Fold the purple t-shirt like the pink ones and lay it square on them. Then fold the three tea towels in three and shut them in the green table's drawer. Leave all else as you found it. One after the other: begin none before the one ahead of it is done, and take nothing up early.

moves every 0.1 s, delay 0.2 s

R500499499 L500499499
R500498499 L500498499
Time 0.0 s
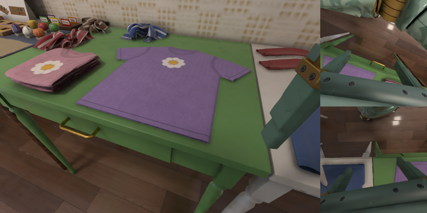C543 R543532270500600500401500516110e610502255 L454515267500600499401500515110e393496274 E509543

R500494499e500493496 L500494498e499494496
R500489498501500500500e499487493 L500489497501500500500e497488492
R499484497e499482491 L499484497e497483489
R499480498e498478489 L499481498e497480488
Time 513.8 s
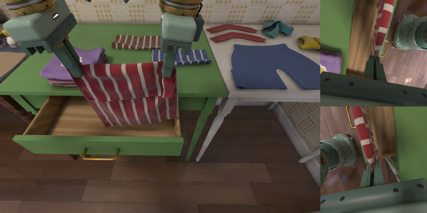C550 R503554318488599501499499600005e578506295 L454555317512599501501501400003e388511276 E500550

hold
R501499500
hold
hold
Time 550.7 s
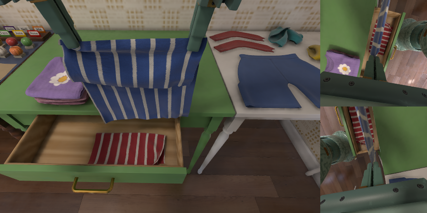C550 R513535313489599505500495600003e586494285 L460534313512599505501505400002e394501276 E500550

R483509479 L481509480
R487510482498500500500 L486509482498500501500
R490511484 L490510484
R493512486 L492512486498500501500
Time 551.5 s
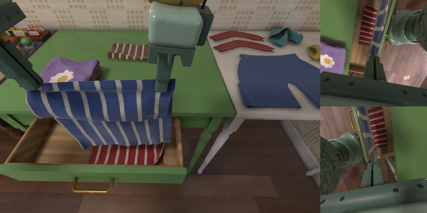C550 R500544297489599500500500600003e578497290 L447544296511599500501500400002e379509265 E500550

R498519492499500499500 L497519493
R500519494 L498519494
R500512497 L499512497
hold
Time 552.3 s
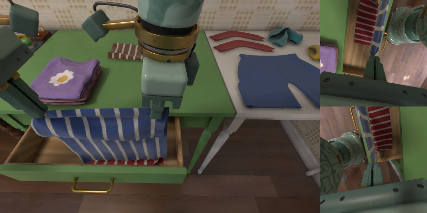C550 R498555292490599499499501600003e576502294 L445555291511599499501499400002e375516262 E500550

hold
hold
hold
hold
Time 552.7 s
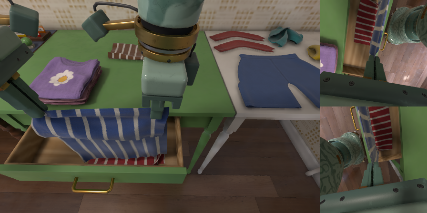C550 R498555292490599499499501600003e576502294 L445555291511599499501499400002e375516262 E500550

hold
hold
hold
hold
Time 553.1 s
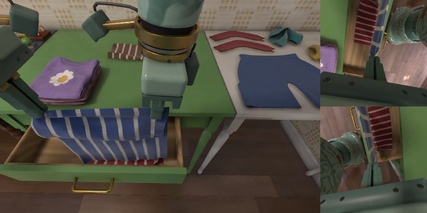C550 R498555292490599499499501600003e576502294 L445555291511599499501499400002e375516262 E500550

hold
hold
hold
hold
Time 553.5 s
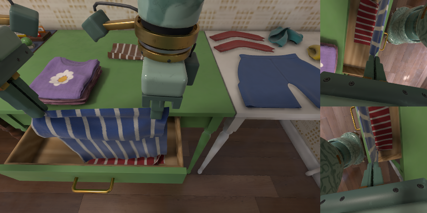C550 R498555292490599499499501600003e576502294 L445555291511599499501499400002e375516262 E500550

hold
hold
hold
hold
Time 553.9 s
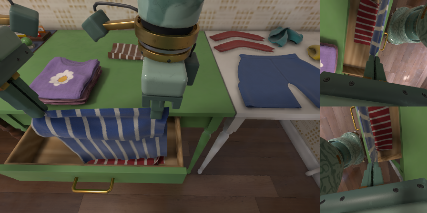C550 R498555292490599499499501600003e576502294 L445555291511599499501499400002e375516262 E500550

R500508497500500500500 L500507498
R500515495 L500515496
R501516495501500500500 L500517497501500500500
R501514497 L500515499502500500500
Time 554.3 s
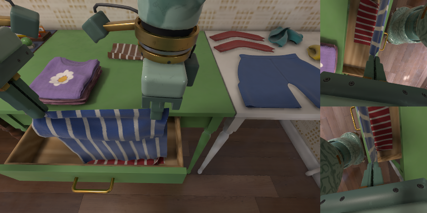C550 R498557291490599499499501600003e576503294 L445556291511599499501499400002e375516262 E500550

R501513499502500500500 L500512501502500500500
R500511502503500500500 L500510503503500501500
R500509504503500500500 L500509505503500501500
R501509506503501499500 L500509506504500500500
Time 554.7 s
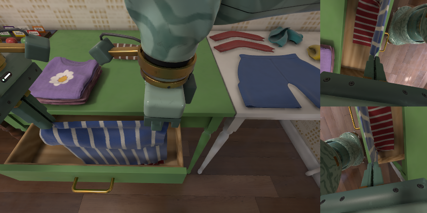C550 R498563290489599501499499600003e576506295 L445563290511599501501501400002e374520262 E500550

R501509508504501499500 L499509508504500500500
R500509508504500500500 L499509509504499500500
R500509510504500500500 L500509510504499500500
R501509512505500500500 L500508512505500501500
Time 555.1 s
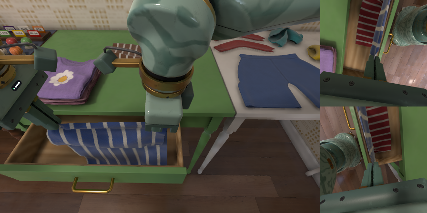C550 R498567292490599506500494600003e576507296 L445567292511599506501506400002e373521261 E500550

R500509513505500500500 L500508514505500501500
R500509515505500499500 L500508515505500500500
R500508517505500499500 L499508517505500500500
R500507517505501500500 L499507517505500500500
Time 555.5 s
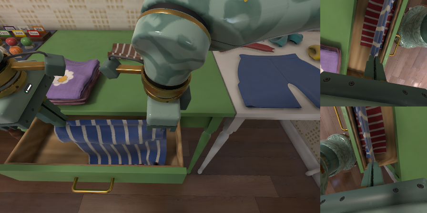C550 R498571297489599513500487599003e576508296 L445571297511599513501513401002e373523262 E500550

R501504511 L500504511
L500501505
L500500502501499501500
R500500500
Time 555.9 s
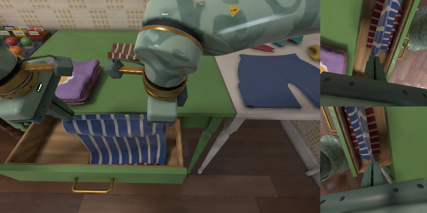C550 R498574303489598519500481598003e575509297 L445574303511598519501518402002e373525263 E500550

hold
hold
hold
hold
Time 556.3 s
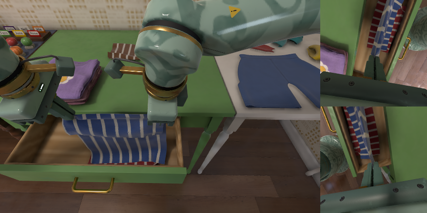C550 R498574303489598519501481598003e575509297 L445574303510598519502519402002e374525263 E500550

hold
hold
hold
hold
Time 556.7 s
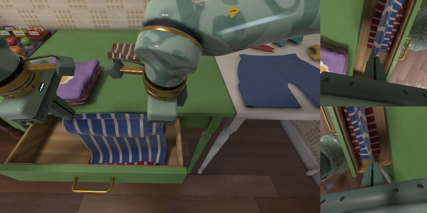C550 R498574303489598519501481598003e575509297 L445574303510598519502519402002e374525264 E500550

hold
hold
hold
R501504505503500500500 L499504504502500500500
R501509510505500500500 L499509510504500500500e500501500
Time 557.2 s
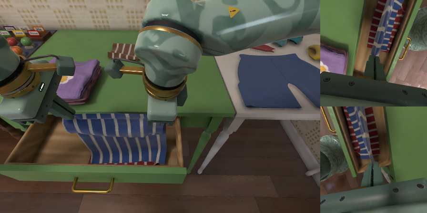C550 R498574303489598519501481598003e575509297 L445574303510598519502519402002e374525264 E500550

R500511512505500500500 L500511512505500500500
R500511512505500500500 L500511512506500500500
R501510511505500500500 L500511511506500500500
R501510511505501500500 L499511511505499500500
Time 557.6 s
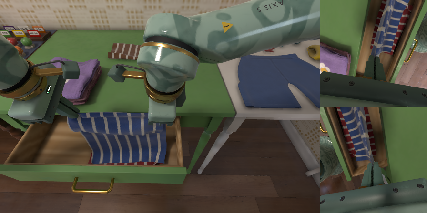C550 R498578308489596525500475597003e575510297 L445578307511596525502525403002e374525264 E500550

R500511511505501500500 L499511511505499501500
R500512511505500500500 L500512511504500501500
R501512511504500500500 L500513511504500500500
R501512511504500500500 L500513511504500500500
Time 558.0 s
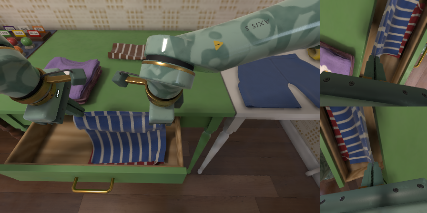C550 R498583313489594531501469595003e574513298 L445584312510594531502531405002e374528265 E500550

R500513511504500500500 L499513512504500500500
R500514511504501500500 L499514512504499500500
R500514511504501500500 L500515511504499500500
R501512509504500500500 L500514510504500500500
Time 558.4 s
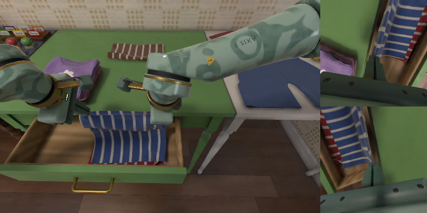C550 R498589318489593536501464593003e573516299 L445590318510593536502536407002e374531266 E500550

R501512507 L500512507503500500500
R500511504502500500500 L500511504
R500509502 L499510502
R501508500 L499508501
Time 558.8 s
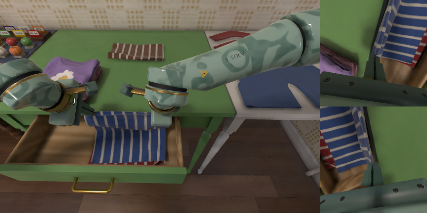C550 R498595321489591540501460592003e572519300 L445596321510591540503540408002e375534268 E500550

R501506499 L500507499
R500506498 L500507498
R500506498 L500506498501500501500
R500506497 L500507498
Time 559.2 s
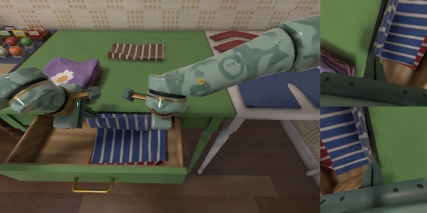C550 R498599322489591541501459591003e572522301 L445600321510591540503540408002e375536268 E500550

R501507495499500500500 L500507496499500500500
R501508493498500499500 L499508494498500500500
R500508491497500499500 L499508491497500500500
R500508489496500500500 L500508488496500500500
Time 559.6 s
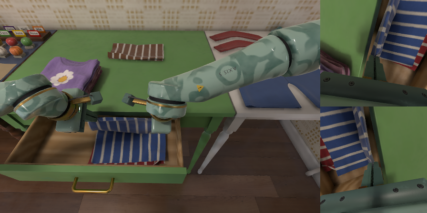C550 R498601320489591540501460592003e571524301 L445602320510591540503540408002e375538268 E500550

R501508487495500500500 L500509487496500501500
R501509487496500500500 L500509487496500501500
R501509487496500500500 L500509487496500500500
R500509487496500499500 L499510487496500500500
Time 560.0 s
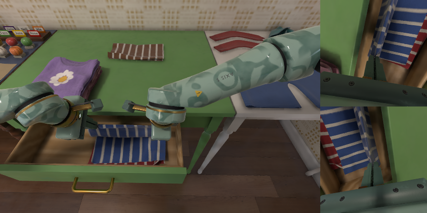C550 R498606315489594534501466594003e571526302 L445607315510593534502534406002e375539268 E500550

R500510487497500499500 L499510487496500501500e501500501
R501510487497500499500 L500511487497500502500
R501509487497500499500 L500510488497500501500
R501509488497500499500 L500510489497500501500
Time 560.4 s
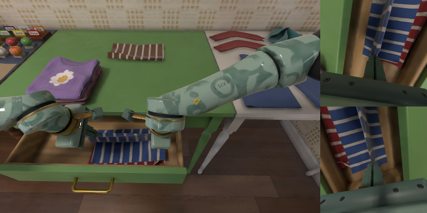C550 R498610310490595529500471596003e570529302 L445611309510595529502529404002e375540267 E500550

R500509490 L499509490
R500509492499500500500 L500508491
R501508492499500500500 L500508492499500500500
R501508493 L500508492
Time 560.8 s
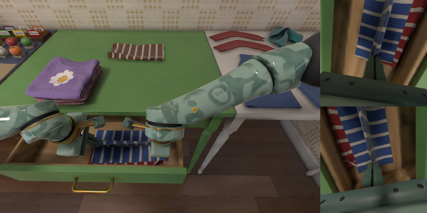C550 R498615305491596526500474597003e569532303 L445616305509596526502526403002e375542267 E500550

R500507494e496502501 L499508494
R500506495 L499507495
R501504497
L500500498
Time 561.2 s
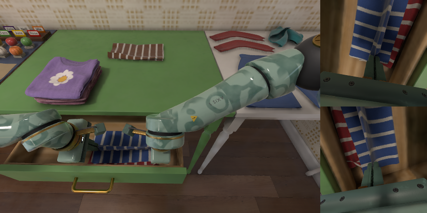C550 R498618302491596525500475597003e567534303 L445619302509596525502525403002e375544267 E500550

hold
hold
R500500497501500500500 L499500498501500501500
R500500495503500500500 L500501496503500501500
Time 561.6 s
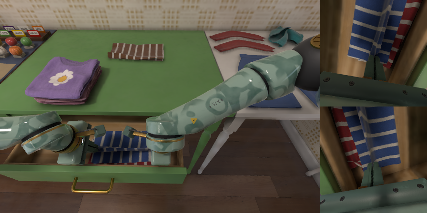C550 R498619302491596525500475597003e567535303 L445620301509596525502525403002e375544266 E500550

R501500495504500500500 L500500495504500500500
R501499496503501499510 L499500496503500500510
R501499497501501499505 L499500498501499500505
R500499498500500500503 L500499499
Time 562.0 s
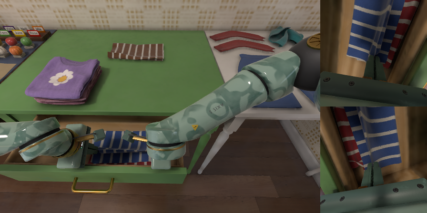C550 R498619300490595528500472596003e566535303 L445620300509596528502528404002e374545266 E500550

L501498499500500500510
hold
hold
hold
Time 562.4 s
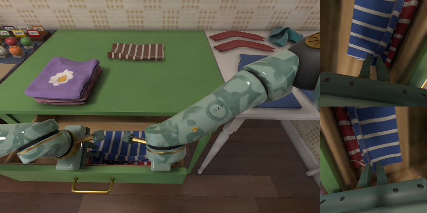C550 R498619299491595529501471596014e565534303 L445620299508595529502529404014e374545265 E500550

hold
hold
R500493498498500500500 L500494498499500500500
R500487496496500500503 L500488496497500500503
R500484496496500500500 L500484496495501500500
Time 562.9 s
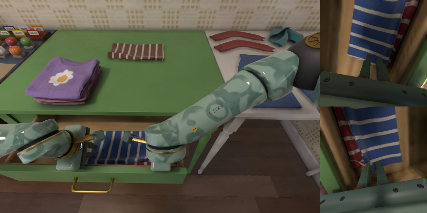C550 R498619299491595529501471596014e565534303 L445620299508595529502529404014e374545265 E500550

R500482497496499500503 L500481497495501500503
R500478500495499500500 L500478499495500500500
R500476501494500501504 L500476500495500500504
R500474502495500501500 L500473502495500499500e500484500
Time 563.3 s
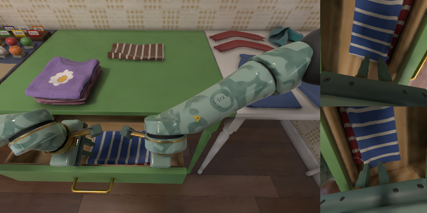C550 R498613298491597524500476597020e568531303 L445615298509597524502524403020e373541265 E500550

R500472504496500501504 L500471503496500499503
R500471506498500501500 L500471505498500499500
R500472508500500501503 L501472507499501499503
R500472511 L501472510
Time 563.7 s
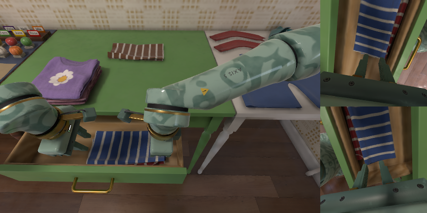C550 R498601299490598516500484599028e572525301 L445602299510598517502517401027e373535264 E500550

R500472514500500500503 L501472513500500499504
R500471516500500501500 L502471516
R500473516 L502473516
R500483511 L502483510
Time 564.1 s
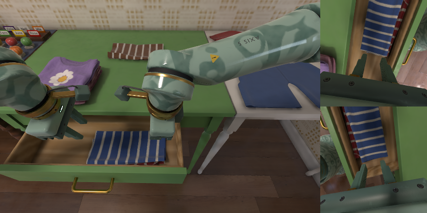C550 R498588304489598516500484599034e575518300 L445589304512598516502516401034e374530265 E500550

hold
hold
hold
hold
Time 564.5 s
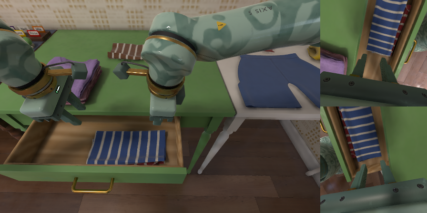C550 R498581309488598516500484599034e576514298 L446582309512598516502516401034e375527267 E500550

hold
L499500500
hold
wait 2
R509495517 L508494517501500499500
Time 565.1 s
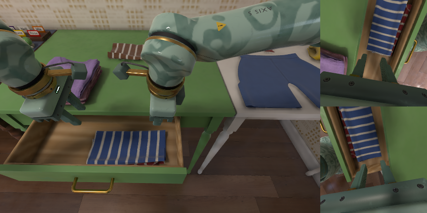C550 R498581309488598516500484599034e576514298 L446582309512598516502516401034e375527267 E500550

R518490535502500500500 L517489535502500499500
R521490543 L520489542502500500500
R519491542502500500500 L519491541502500500500e526491527
R516493540503500500500 L516493540503500500500
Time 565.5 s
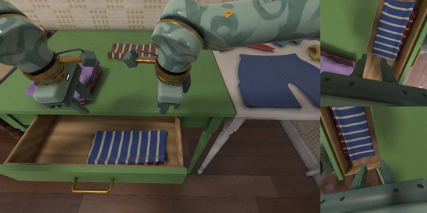C550 R503578319488598517500483598034e579514297 L450580319512598517502517402034e379526272 E500550

R515495540503500500500 L514494541
R513498539503500500500 L513497540503500500500
R511499539503500500500 L512499541504500500500
R510501539503500500500 L511501541
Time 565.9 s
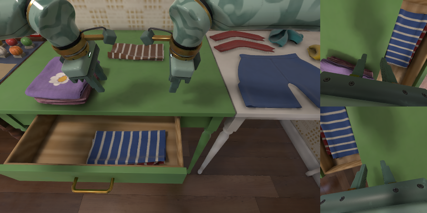C550 R509576335488597520500480598034e583514297 L456577335512597520502520402034e390523283 E500550

R510502539503500500500 L510502540503500499500
R509504538503501500500 L510503540503499499500
R508505537503501500500 L509504540503499500500
R508506538503500500500 L508506541503500500500
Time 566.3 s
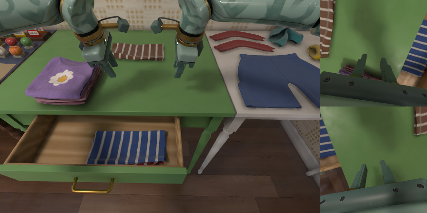C550 R514577355488596524500476597034e580517298 L461578355512596524502524403034e401524291 E500550

R507508538503500500500 L507508541504500500500
R504510537503500500500 L506510541
R502510534503500500500 L505510538503500500500
R501507521 L502507523
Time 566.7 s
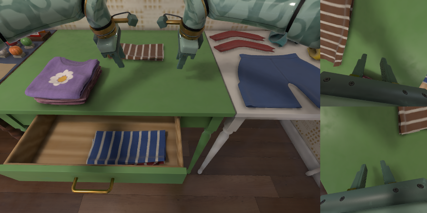C550 R518580372488595527501473596034e573522301 L464582373512596527503527404034e415527298 E500550

L500502508
hold
hold
hold
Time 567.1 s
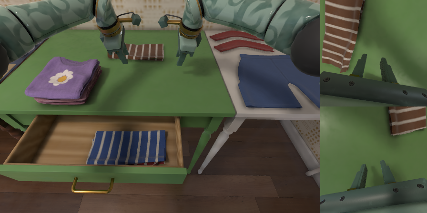C550 R518583379488595529501471596034e565527302 L465584381512595529502529404034e426530301 E500550

B501501500
B503503500
B505505500
B507506501
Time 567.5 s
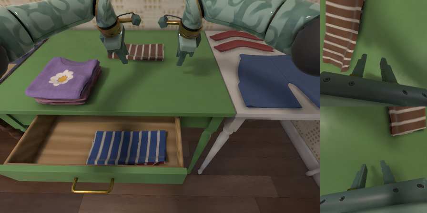C550 R518583379488595529501471596034e565527302 L465584381511595529502529404034e425530301 E500550

B509508501
B511510501
B512511500
B513512501
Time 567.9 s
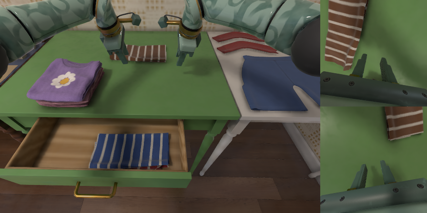C550 R518583379488595529501471596034e565527302 L465584381511595529502529404034e426530300 E500550

B514513501
B515513501
B515513501
B515514501
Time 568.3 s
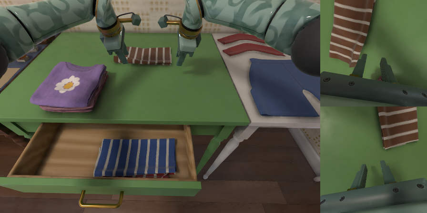C550 R518583379488595529501471596034e565527302 L465584381511595529502529404034e425530301 E500550

B515514501
B514513501
B513512501
B512511500
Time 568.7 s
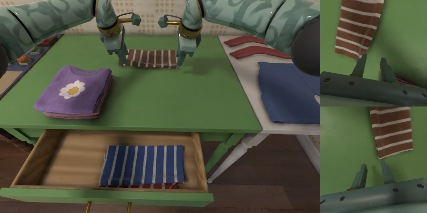C550 R518583379488595529501471596034e566527301 L465584381512595529502529404034e426530300 E500550

B511510500
B509508501
B508507501
B506505501
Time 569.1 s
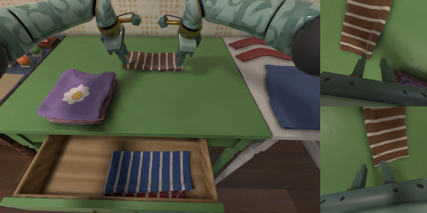C550 R518583379488595529501471596034e565527302 L465584381511595529502529404034e426530300 E500550

B503503500
hold
hold
hold
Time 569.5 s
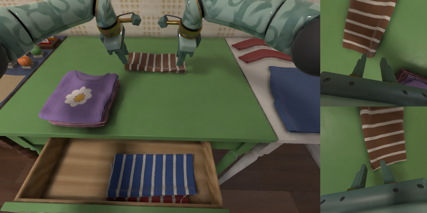C550 R518583379488595529501471596034e565527302 L465584381511595529502529404034e425530301 E500550

hold
R502510502 L502510505
R505519504500501499500 L504519510500501501500
R505522505 L504522511
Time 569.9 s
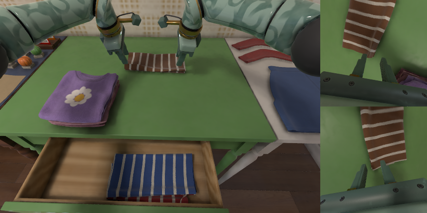C550 R518583379488595529501471596034e565527302 L465584382511595529503529404034e425530301 E500550

R503517504500501499500 L503518509
R501512502 L502512505
R501511502 L501510503
R501509502 L501509503
